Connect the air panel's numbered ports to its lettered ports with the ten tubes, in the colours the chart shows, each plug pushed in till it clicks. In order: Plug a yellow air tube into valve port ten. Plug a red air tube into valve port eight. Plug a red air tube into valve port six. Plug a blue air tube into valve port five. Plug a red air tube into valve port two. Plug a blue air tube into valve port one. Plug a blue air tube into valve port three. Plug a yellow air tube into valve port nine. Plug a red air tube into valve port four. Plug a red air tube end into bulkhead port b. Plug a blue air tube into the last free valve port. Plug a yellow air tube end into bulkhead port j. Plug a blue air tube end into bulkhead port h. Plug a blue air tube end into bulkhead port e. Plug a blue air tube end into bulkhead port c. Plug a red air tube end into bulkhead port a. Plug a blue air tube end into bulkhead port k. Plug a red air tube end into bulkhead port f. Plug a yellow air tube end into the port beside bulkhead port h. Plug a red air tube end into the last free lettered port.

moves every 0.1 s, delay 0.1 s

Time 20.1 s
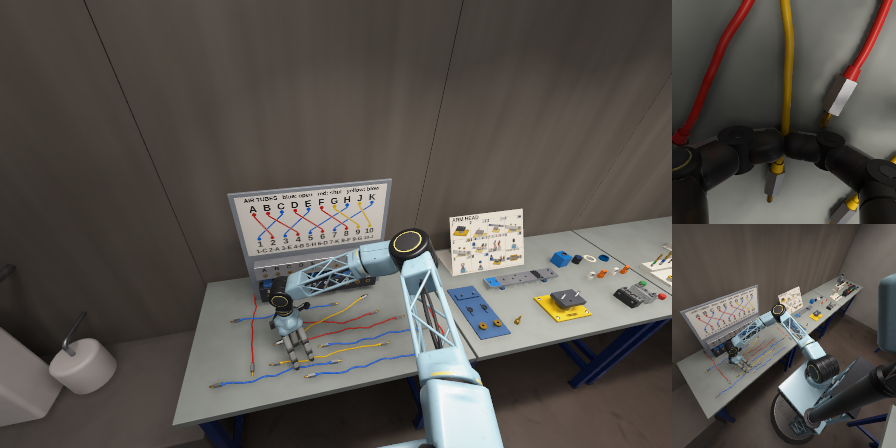C536 R457752398501600497556497417000t500489658i530622660m500508659r470620661e558628389 E491536

R500491501i500492506r500492506
R500486501i500492506r500492506e505490499
R500482500i500492505r500492505e505490499
R500483500i500492505r500492505e503491499
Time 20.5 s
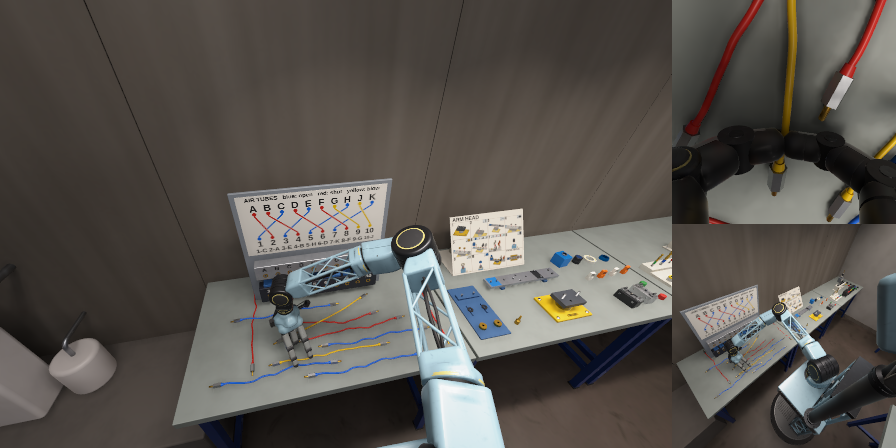C536 R458747399500600500556500417000t500489658i530613666m500508659r470611668e560625389 E491536

R500486500i500492505r500492505e503492499
R500491500i500492505r500492505
Ri500492505
Ri500491504r500497501
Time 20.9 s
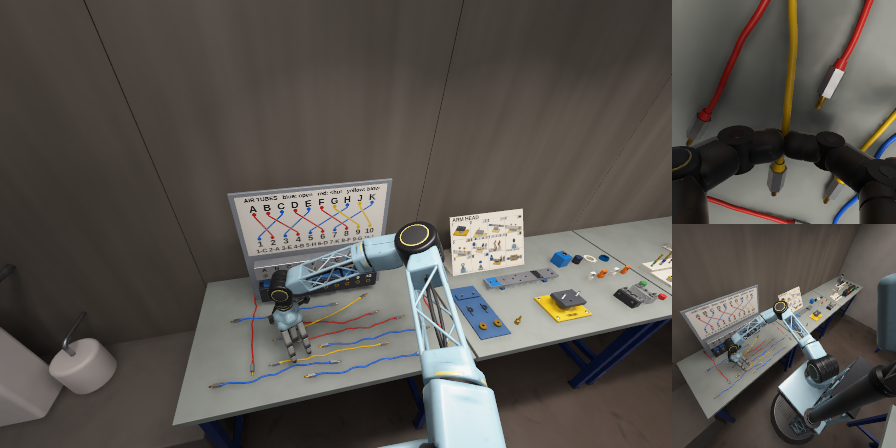C536 R457742399499600501556501417000t500489658i530603672m500508659r470602674e561622388 E491536

Ri500493503r500499500
Ri500495502r500499500
Rr500497501
R504496500
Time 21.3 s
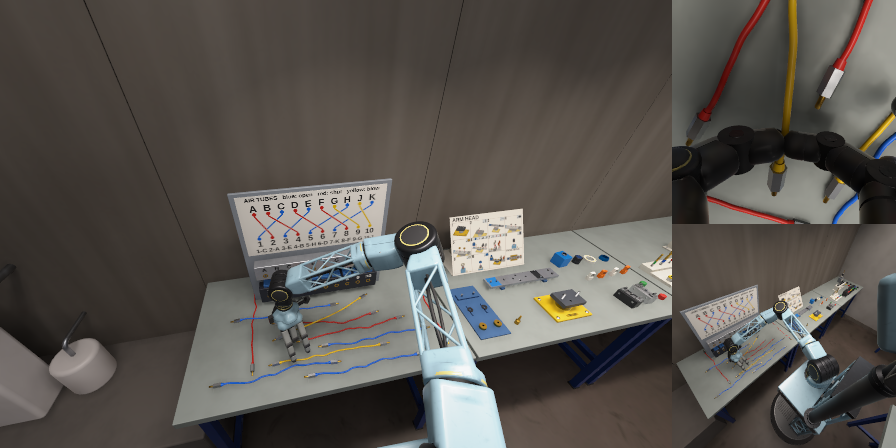C536 R457742399499600500556501417000t500489658i530595676m500508659r470599675e561622388 E491536

R509490501500501500500r500496501
R522482502500504500500
R537477503499507499500e536481492
R550474505498508499500e548479488
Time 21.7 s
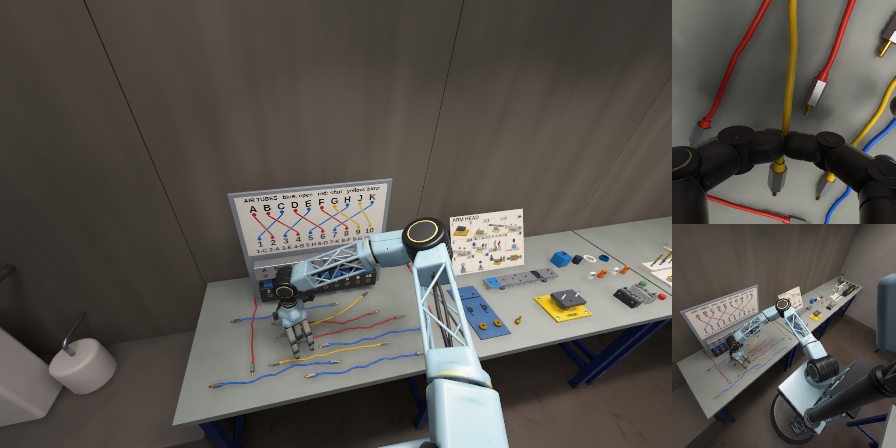C536 R464737399499600501552501415000t500489658i530595676m500508659r470594676e566618387 E491536

R557474506498509500500e553478484
R560474507498510500500e555476480
R561475506498510499500e554478477
R561475506498510499500e552478474
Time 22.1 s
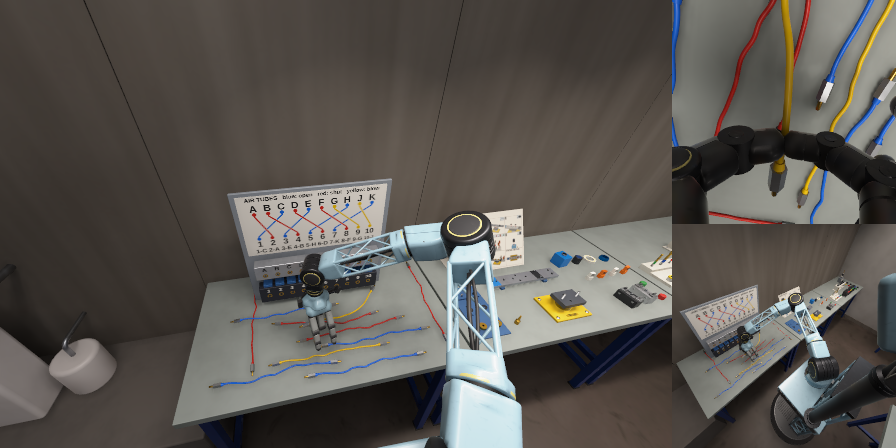C536 R488726402499600498540499408000t500489658i530595676m500508659r470594676e588608381 E491536

R561475506498511499500e550479471
R561476506498511500500e549480468
R561477506498510500500e546481466
R562477506498510499500e543482465
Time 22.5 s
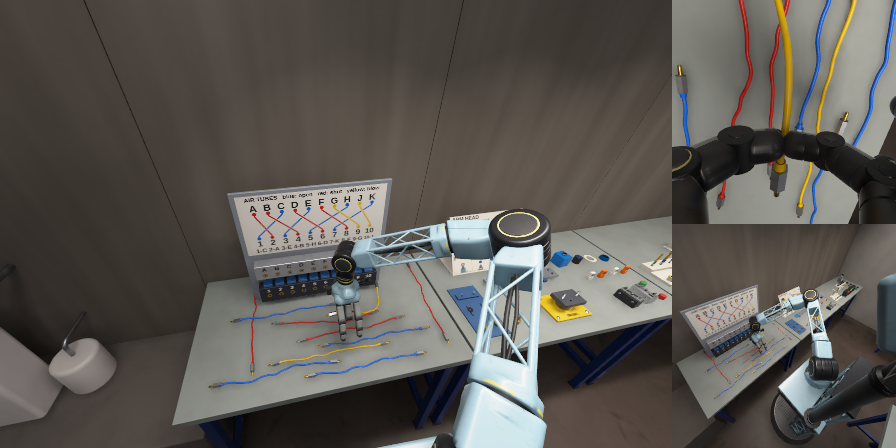C536 R514715404499600497525497403000t500489658i530595676m500508659r470594676e610599368 E491536

R562477506498510499500e540484464
R562478506498511500500e536484463
R562478507498511500500e534486462
R562478507498511500500e531488463
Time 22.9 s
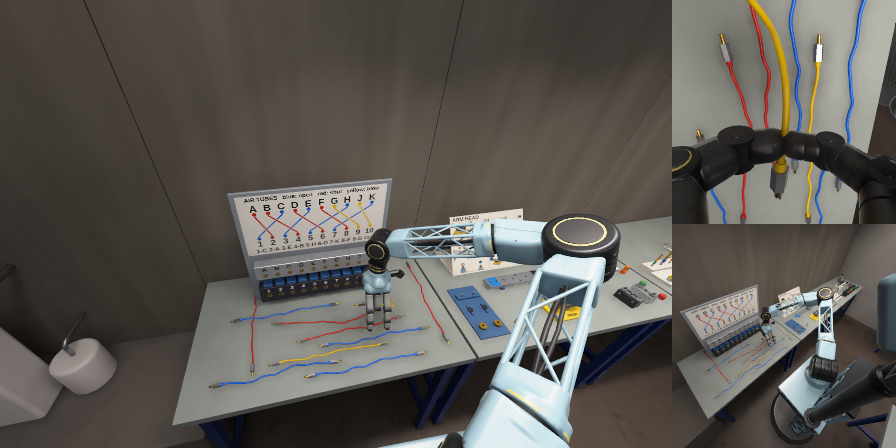C536 R541705406498600495510495401000t500489658i530595676m500508659r470594676e628591352 E491536

R562479507498512500500e528489463
R563480508498513500500e524490465
R562481508497515500500e522492467
R563482510497518501500e519494470
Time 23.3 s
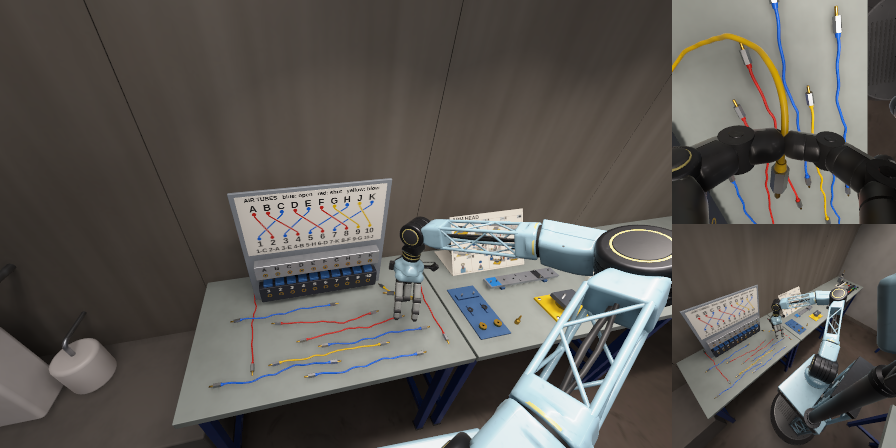C536 R568696410496600492491492401000t500489658i530595676m500508659r470594676e641587335 E491536

R563485512497521501500e516497473
R553494515497527502500e511502483
R536505518497532502500e507508495
R506520519497533503500m500475482e500511509
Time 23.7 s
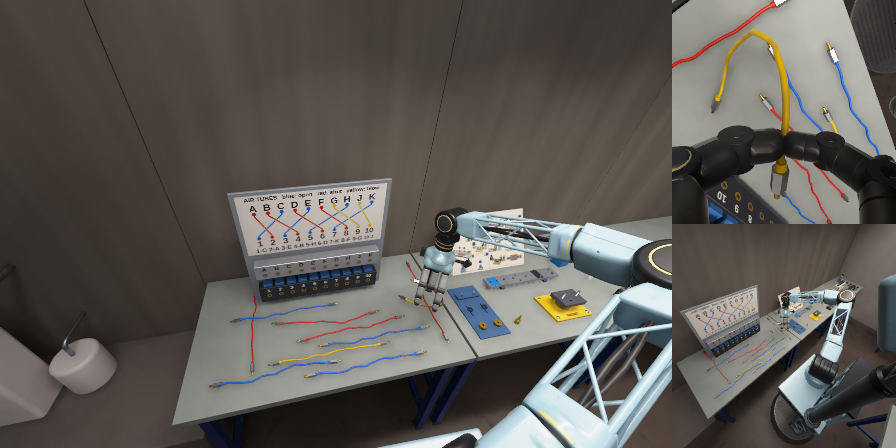C536 R591692415489599490457487411000t500489658i530595676m500508659r470594676e648586324 E491536

R477534517498531503500e493513521
R457540514498527503500e487515529
R449540512499522503500e484514531
R447539512500520502500e483515531
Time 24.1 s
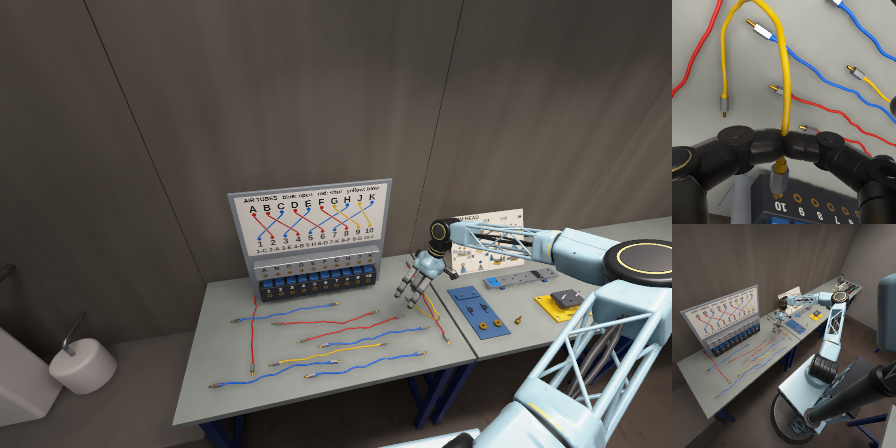C536 R581706422481598492424480438000t500489658i530595676m500507659r470594676e646592332 E491536

R447539513500519502500
R448540516501518503500
R449540519501517503500
R455537521501514503500e476522532
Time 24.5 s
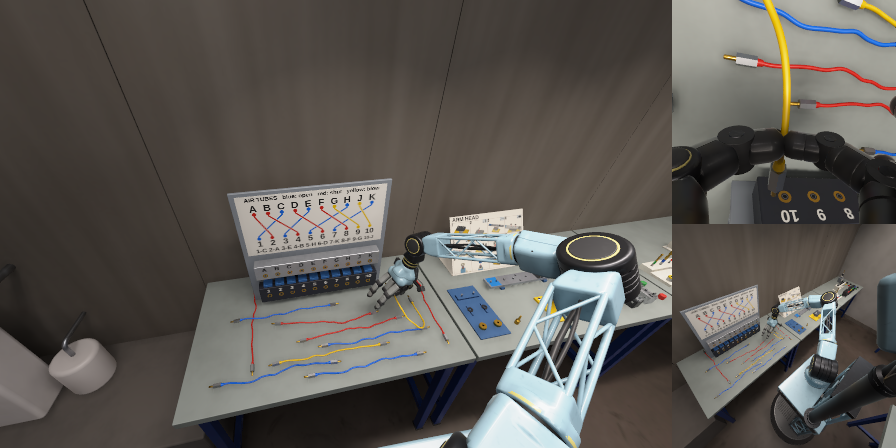C536 R560723429477597498410478462000t500489658i530595676m500507659r470594676e637599346 E491536

R464531523501511502500e478523528
R476523520501507501500
R486514516502503501500
R494506509
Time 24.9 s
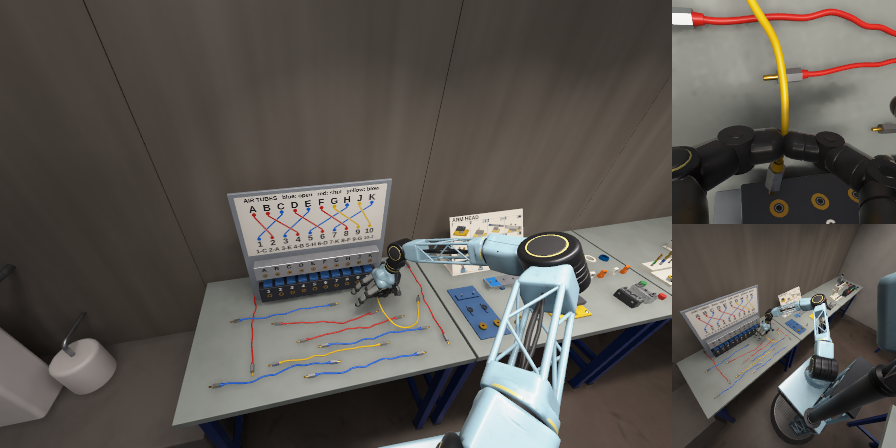C536 R547735438475597501406476475000t500489658i530595676m500507659r470594676e627608358 E491536

R498502503501500500500
hold
R499500500
hold
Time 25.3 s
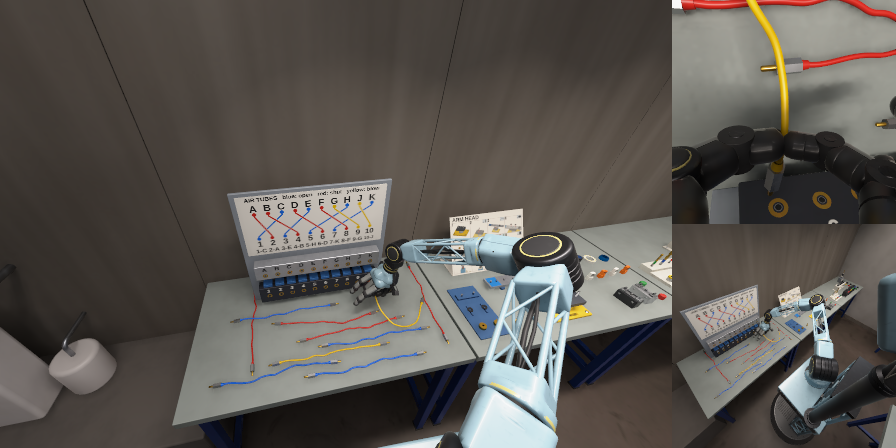C536 R546736439475597502406476475000t500489658i530595676m500507659r470594676e626610360 E491536

hold
R497499502
R495498505
R493497508
R493497508
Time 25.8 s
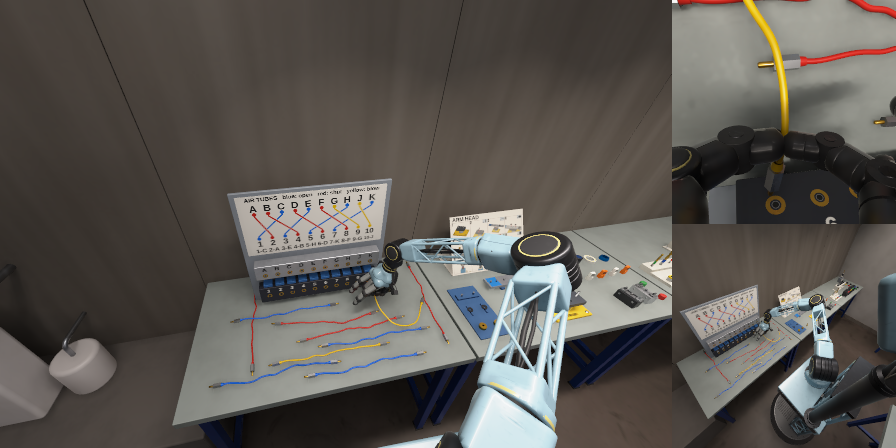C536 R545736440475597502406476475000t500489658i530595676m500507659r470594676e625610361 E491536

R493500508501500500500
R495503508
R497504507
R498503506
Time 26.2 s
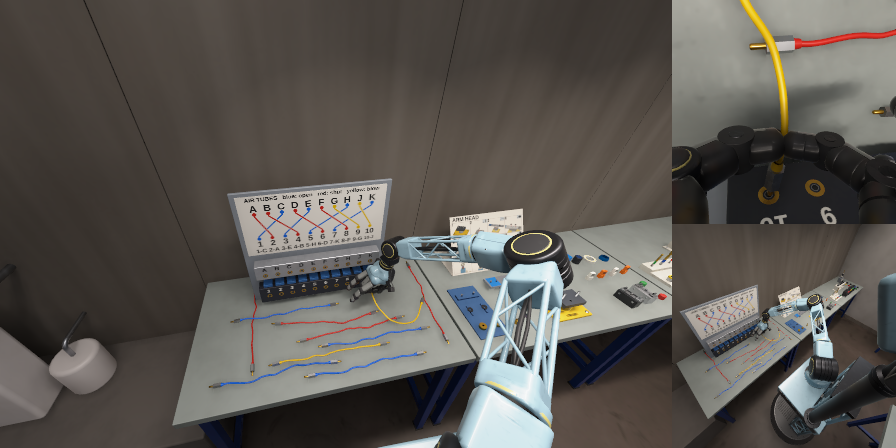C536 R542736444475597503406476475000t500489658i530595676m500507659r470594676e622611363 E491536

R501501505500500501500
R506501505e505508498
R507500504
hold
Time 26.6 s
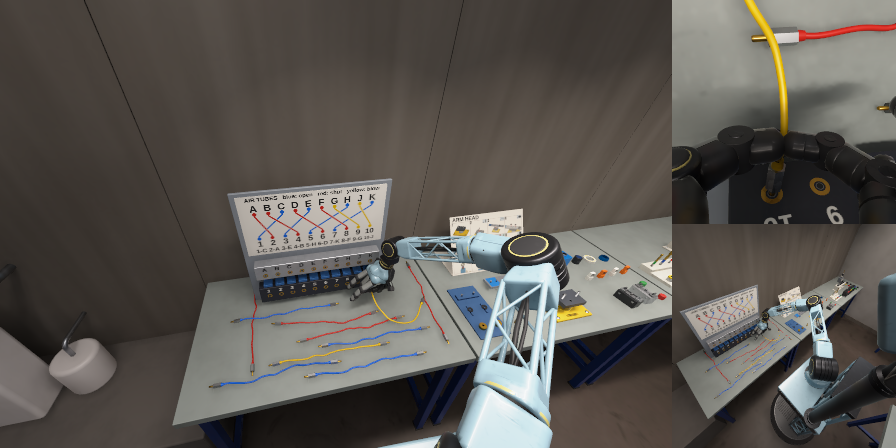C536 R543737446474596503406475475000t500489658i530595676m500507659r470594676e622613364 E491536

Rt500517488m500474481
R500500501
hold
hold
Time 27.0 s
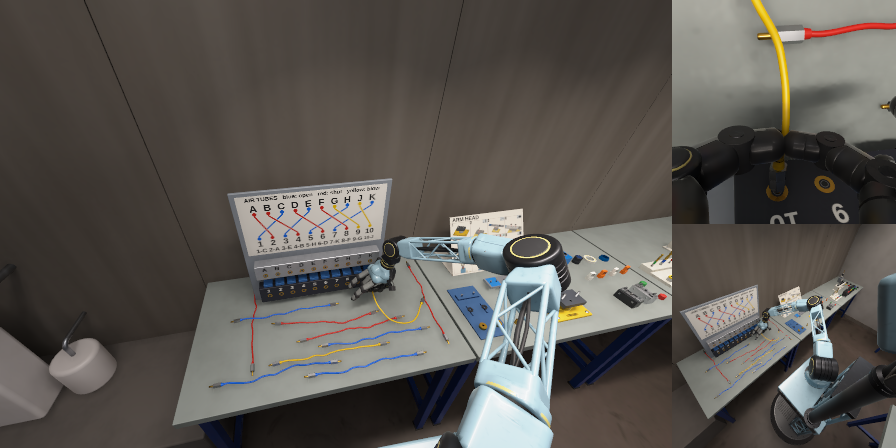C536 R544737446474596503406475475000t500489658i530595676m500508660r470594676e623613363 E491536

hold
hold
R499500503
R497500506
R496500509
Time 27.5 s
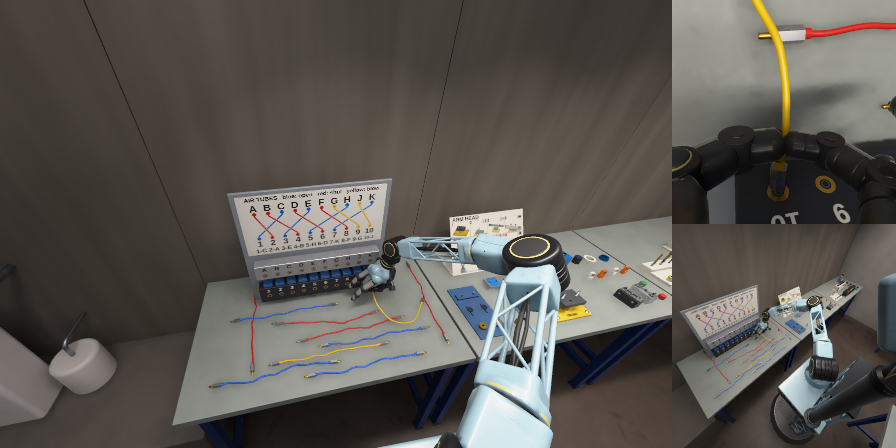C536 R544737447474596503406475475000t500489658i530595676m500508660r470594676e622614364 E491536

R497500511
R498499512
R497499512t500517489
R497500510
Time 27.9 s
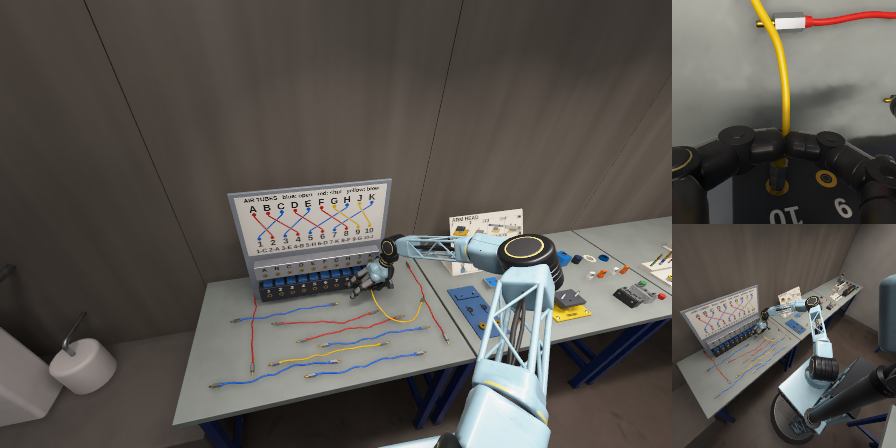C536 R543737450474596503406475475000t500490658i530595676m500508660r470594676e620615366 E491536

R499499511
hold
hold
hold
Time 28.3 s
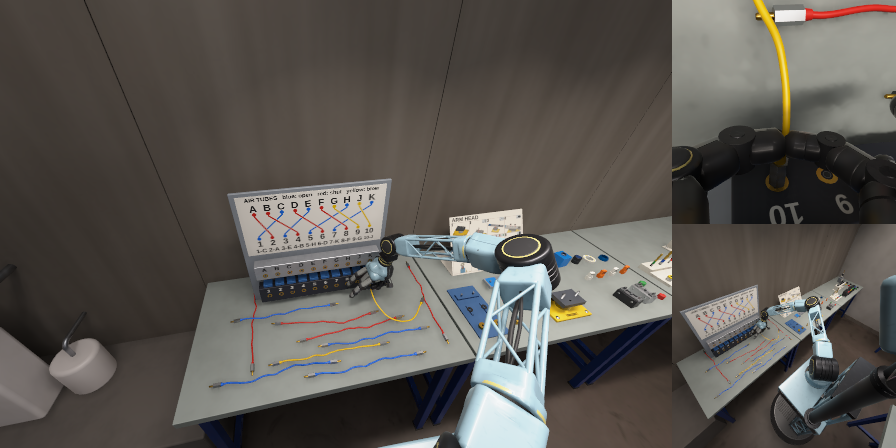C536 R542737451474596503406475475000t500490657i530595676m500508660r470594676e620615367 E491536

hold
R499500505t500516489r500501500
R500499501t500510493i500508497m500482487r500508497
R501499499t500498498i500517491m500498495r500520489
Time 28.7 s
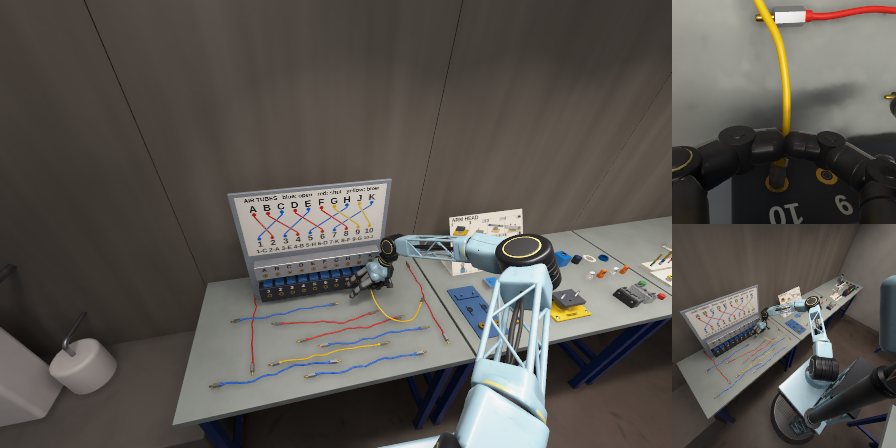C536 R542737450474596503406475475000t500490657i530595676m500508660r470595676e620615366 E491536

R500500498t500489500i500522487m500510499r500522487
R500500499t500488500m500512500r500519487
R500500500t500489501i500514489m500511501r500514489e502504499
Rt500494501i500509492m500505501
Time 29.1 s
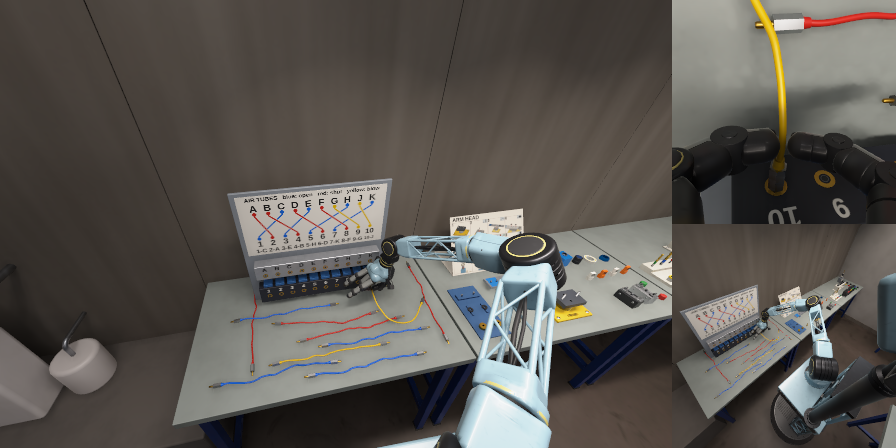C536 R543737448474596503406475475010t500482657i530616664m500515659r470617664e621613365 E491536

Rt500498501
R500499499t500501500m500499500
Rt500501500i500501499
R500499499
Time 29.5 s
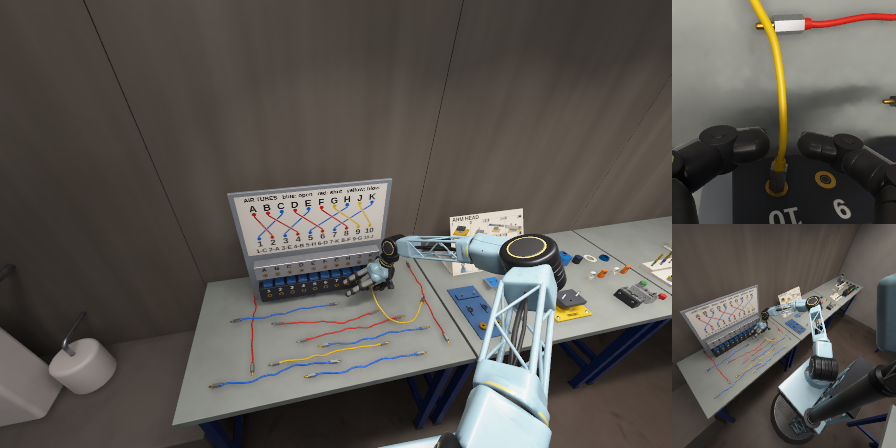C536 R543737448474596503406475475020t500477658i530624657m500520660r470625657e622614364 E491536

R500494497
R497487493500499500500
R487479484500496499500
R474477475500493498500
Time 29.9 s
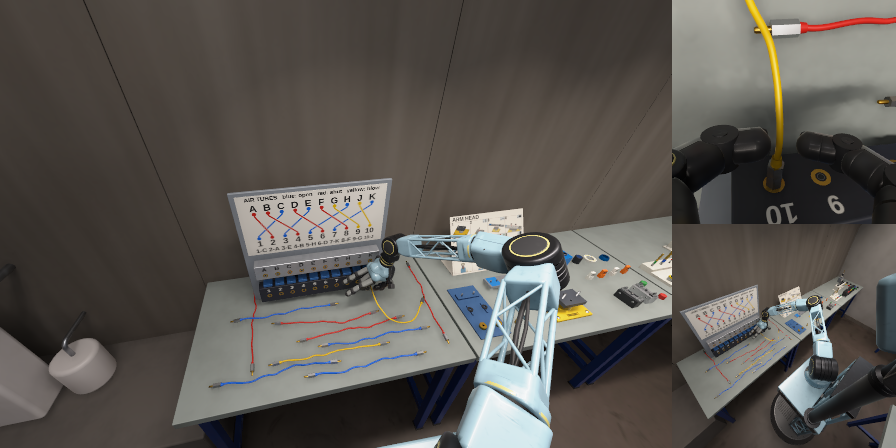C536 R542734447474596503406475475019t500478658i530624657m500520660r470625657e622612363 E491536

R461482469500489498500e487479504
R452490466499486498500e482487509
R448496466499485497500e474490514
R445499468500484496500e467492518
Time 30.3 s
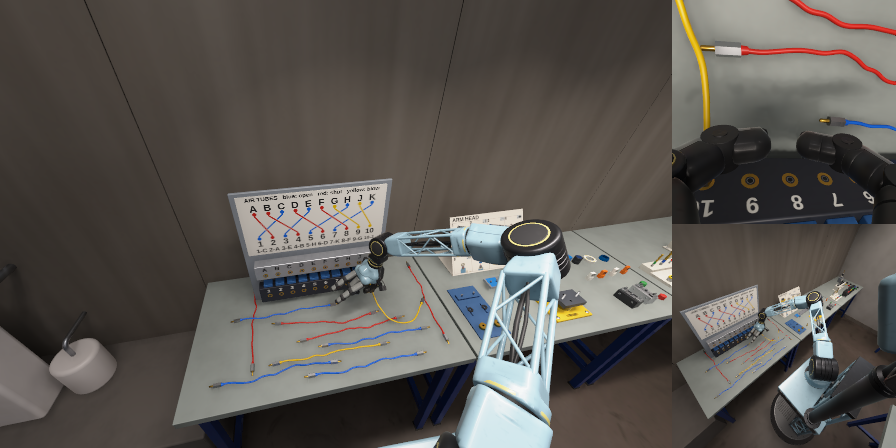C536 R528727434476597499411478461019t500478658i530624657m500520660r470625657e617603365 E491536

R442500472501481496500e462497521
R441500477501478496500e458500522
R440499482501476495500e452503523
R438498485502474495500e446504523
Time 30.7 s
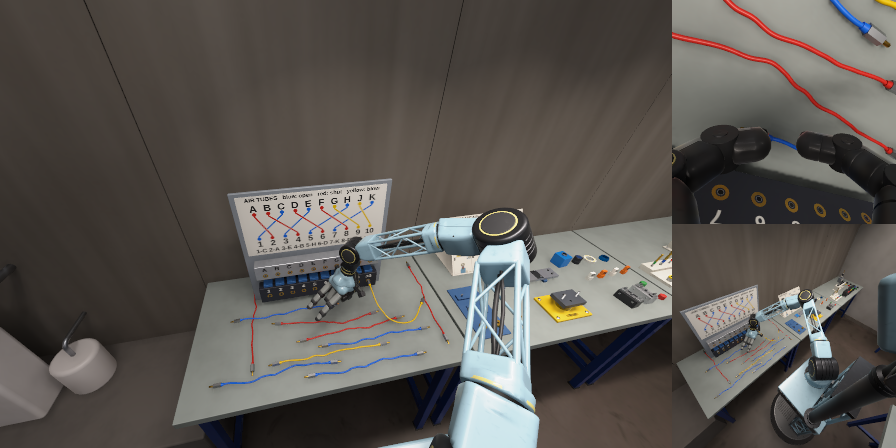C536 R504727422483598495424484437019t500478658i530624657m500520660r470625657e601601373 E491536

R437497487503473495500e443504521
R437497489504472495500e442505518
R437497490504472496500e441506515
R438496492505472496500e442504511
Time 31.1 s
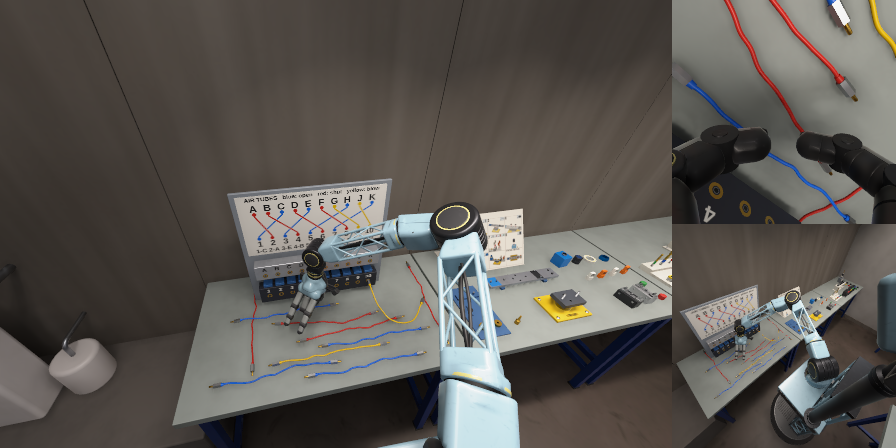C536 R477726417493600494454492412019t500478658i530624657m500520660r470625657e577603382 E491536

R445496494505474497500e448505508
R454496495504478498500e457505505
R468498497503485499500e471503502
R481499499503491500500e482501501
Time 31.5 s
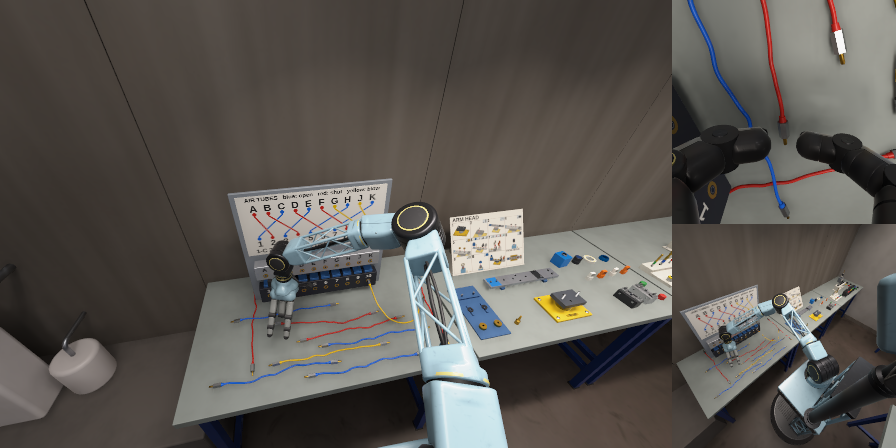C536 R454724414499600498491498400019t500478658i530624657m500520660r470625657e555605386 E491536

R492499500502496500500e493500500
R498499500
hold
hold
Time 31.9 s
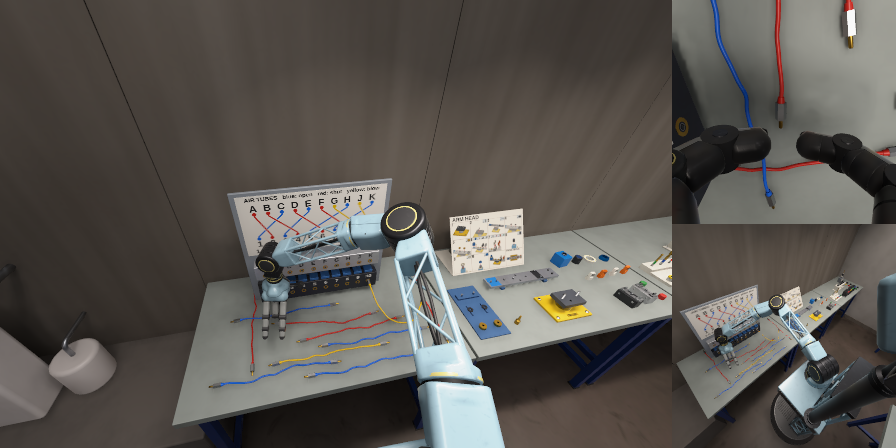C536 R449724414500600501499501400019t500478658i530624657m500520660r470625657e550605386 E491536

R502506500500499500500
R503514501
R506527502500498500500
R507537503500497500500e501525505
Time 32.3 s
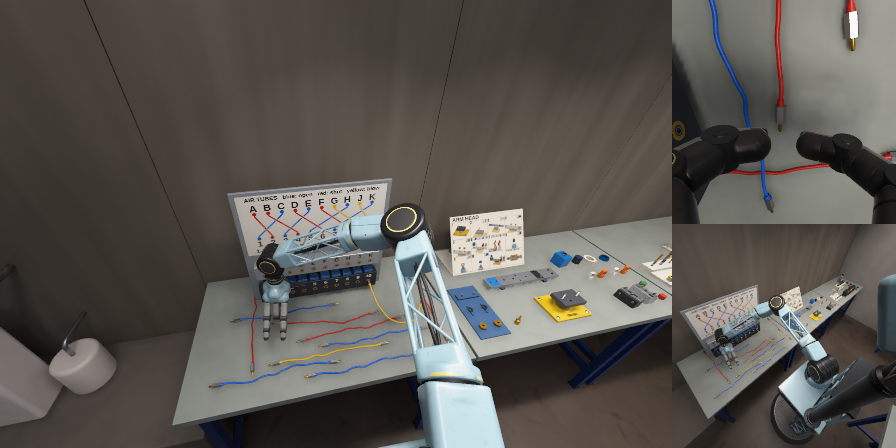C536 R449727414500600501500501400019t500478658i530624657m500520660r470625657e550607387 E491536

R507542503500497500500
R506542502500497500500
R504535501
R502527500e498518502
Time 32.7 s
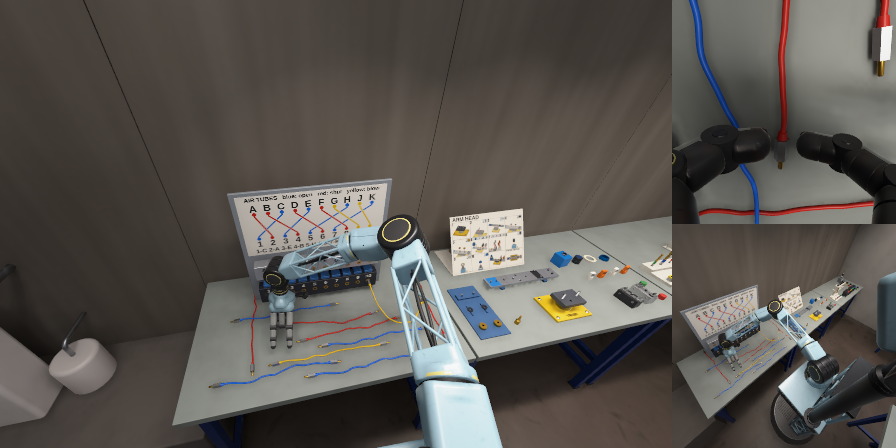C536 R452744415500600500504500400019t500478658i530624657m500520660r470625657e549617388 E491536

R501518500
R501510500
R500504500
hold
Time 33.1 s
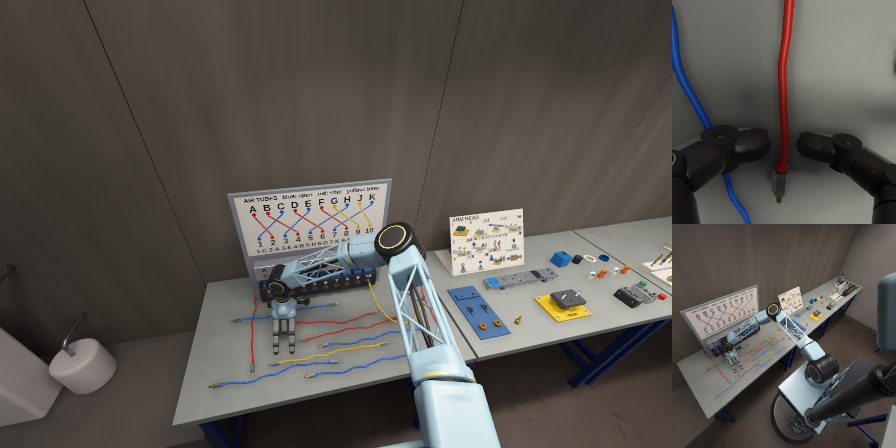C536 R453752415500600500505500400019t500478658i530624657m500520660r470625657e548623389 E491536

hold
Rt500503501m500497501
Rt500504501m500496501
Rt500504500
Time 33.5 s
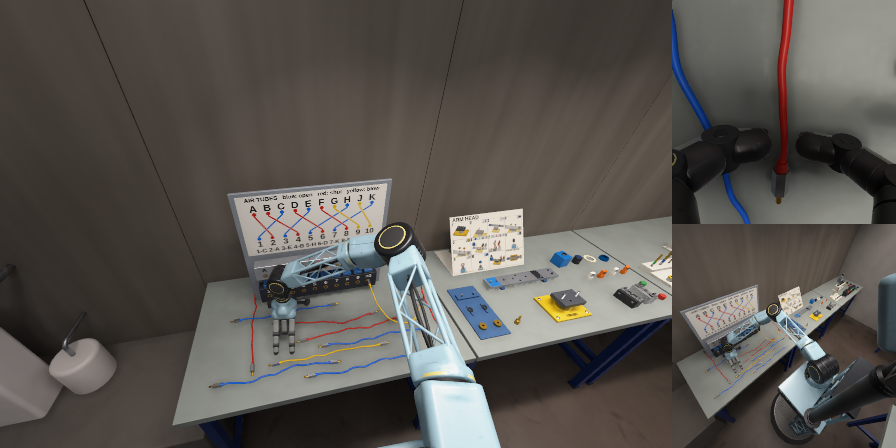C536 R452752415500600501505501400017t500479658i530624657m500519660r470625657e548623389 E491536

Rt500504500m500495500
Rt500504500m500495500
hold
Rt500503500m500496500
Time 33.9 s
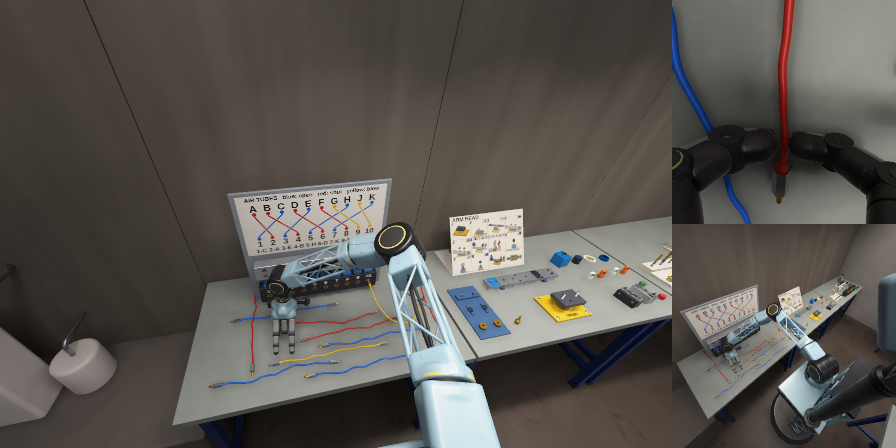C536 R452752415500600501505501400007t500483658i530624657m500513660r470625657e548623389 E491536

Rt500504500m500496500
Rm500496500
Rt500504500m500495500
Rt500505500m500495500
Rt500500499m500499500
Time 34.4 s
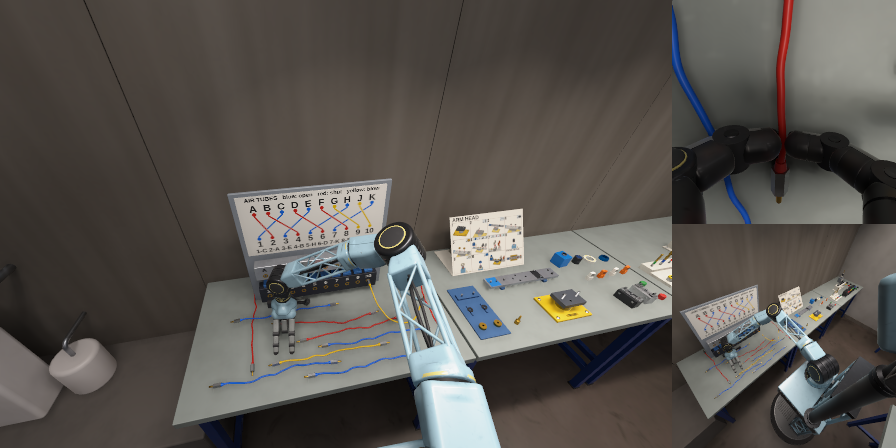C536 R452752415500600501505501400002t500486658i530624657m500511660r470625657e548623389 E491536

Rt500507496i500497503m500489494r500497503
Rt500513492i500494505m500480487r500493506
Rt500518489i500493506m500473481
Ri500492506m500475482r500492506
